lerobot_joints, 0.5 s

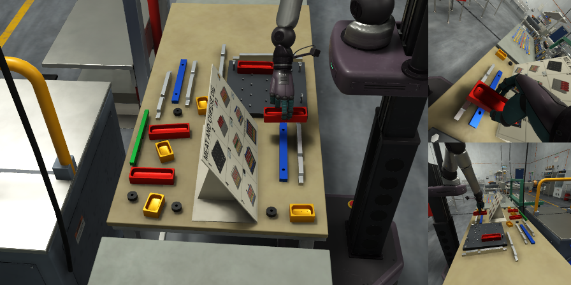R joints 59 70 33 129 -16 13 -115, 271 16 968, 0 1 -100, -4 100 1, 40, tips 15 19 124, 24 74 126, 7 74 126, -10 42 56, -22 42 51. Torso joints 931. Base. Camera 356 1291 2058, 9 -71 -70, -100 -9 -3
{"j1.pos": 59.3, "j2.pos": 70.2, "j3.pos": 32.7, "j4.pos": 128.7, "j5.pos": -16.3, "j6.pos": 12.5, "j7.pos": -115.1, "grip.pos": 42, "thumb_x.pos": 15.1, "thumb_y.pos": 18.7, "thumb_z.pos": 124.4, "index_x.pos": 23.7, "index_y.pos": 73.8, "index_z.pos": 125.5, "middle_x.pos": 6.7, "middle_y.pos": 74.0, "middle_z.pos": 125.8, "ring_x.pos": -10.0, "ring_y.pos": 42.0, "ring_z.pos": 56.0, "little_x.pos": -22.0, "little_y.pos": 41.7, "little_z.pos": 50.7, "t1.pos": 930.7, "forward.pos": 0.0, "left.pos": 0.0, "turn_left.pos": 0.0}

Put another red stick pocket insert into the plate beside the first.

{"j1.pos": 71.5, "j2.pos": 69.1, "j3.pos": 35.0, "j4.pos": 111.6, "j5.pos": -16.3, "j6.pos": 36.3, "j7.pos": -124.0, "grip.pos": 27, "thumb_x.pos": 17.3, "thumb_y.pos": 47.4, "thumb_z.pos": 116.4, "index_x.pos": 22.7, "index_y.pos": 59.4, "index_z.pos": 122.4, "middle_x.pos": 6.1, "middle_y.pos": 58.9, "middle_z.pos": 121.3, "ring_x.pos": -10.2, "ring_y.pos": 42.2, "ring_z.pos": 55.9, "little_x.pos": -21.5, "little_y.pos": 41.8, "little_z.pos": 51.0, "t1.pos": 930.5, "forward.pos": 0.1, "left.pos": 0.1, "turn_left.pos": 0.0}
